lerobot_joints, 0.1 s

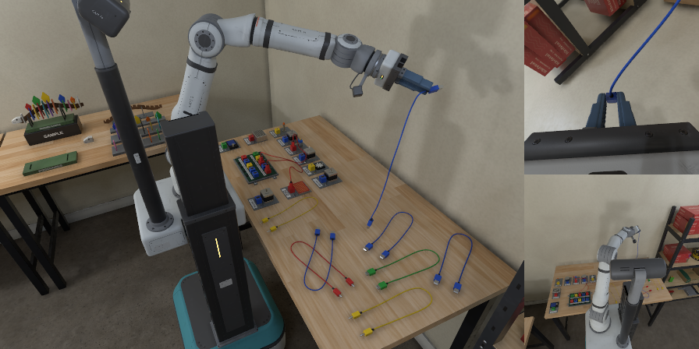R joints 120 16 88 -72 20 25, -366 -578 533, -73 -59 -33, 59 -31 -75, 16. Torso joints 497. Base. Camera -989 101 910, 76 -27 -60, -38 -92 -7
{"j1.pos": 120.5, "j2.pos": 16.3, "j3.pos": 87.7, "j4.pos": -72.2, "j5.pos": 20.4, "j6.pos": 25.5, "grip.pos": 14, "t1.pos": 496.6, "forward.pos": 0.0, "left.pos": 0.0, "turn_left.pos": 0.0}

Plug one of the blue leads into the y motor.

{"j1.pos": 120.4, "j2.pos": 15.9, "j3.pos": 86.1, "j4.pos": -68.3, "j5.pos": 21.1, "j6.pos": 21.2, "grip.pos": 0, "t1.pos": 496.6, "forward.pos": -0.1, "left.pos": 0.0, "turn_left.pos": 0.0}
